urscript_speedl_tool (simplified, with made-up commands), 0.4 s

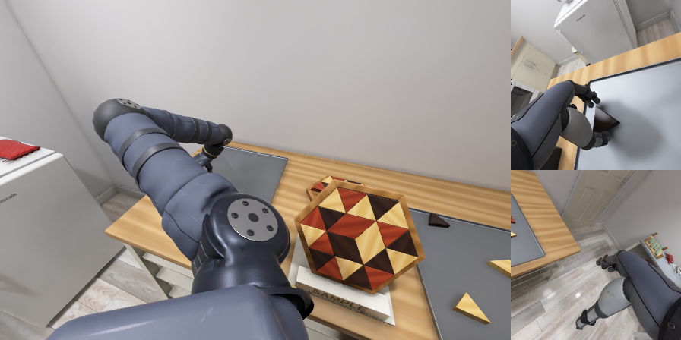R 577 184 -202, 0 100 0, 98 0 18, 96, tips 15 -12 123, 21 106 124, 4 106 125, -13 107 122, -28 104 102. L -221 494 590, 0 100 0, 99 0 14, 55, tips 15 -12 124, 23 -82 126, 6 -82 125, -10 -40 66, -21 -39 59. Base. Head 80 37. Camera 525, 0 61 80, 100 0 0

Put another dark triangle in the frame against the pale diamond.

right: speedl(in_tool([0.000, 0.000, 0.000, 0.00, 0.00, 0.00]), a=5)
right: rq_move(0)
right: set_thumb([0.000, 0.000, 0.000])
right: set_index([0.000, 0.000, 0.000])
right: set_middle([0.000, 0.000, 0.000])
right: set_ring([0.000, 0.000, 0.000])
right: set_little([0.000, 0.000, 0.000])
left: speedl(in_tool([0.000, -0.001, 0.014, 0.00, 0.00, 0.00]), a=5)
left: rq_move(121)
left: set_thumb([0.000, -0.010, 0.000])
left: set_index([0.000, 0.010, 0.000])
left: set_middle([0.003, 0.010, 0.000])
left: set_ring([0.000, 0.000, 0.000])
left: set_little([0.000, 0.000, 0.000])
set_base([0.000, 0.000, 0.000])
set_head([0.00, 0.00])
